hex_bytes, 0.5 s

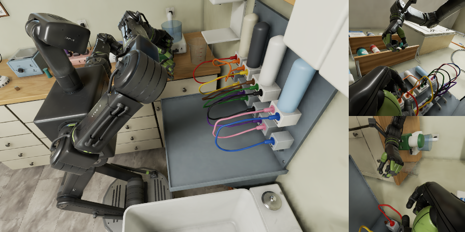R -42 380 707, 71 71 -5, -12 18 98, 6, tips 18 32 106, 18 62 108, 7 44 74, -10 40 66, -22 40 59. L -50 539 801, 74 27 -61, -5 93 36, 6, tips 18 -31 106, 18 -62 108, 6 -43 74, -10 -40 66, -21 -39 60. Base. Camera 676, -7 72 69, 100 9 0

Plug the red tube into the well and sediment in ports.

done
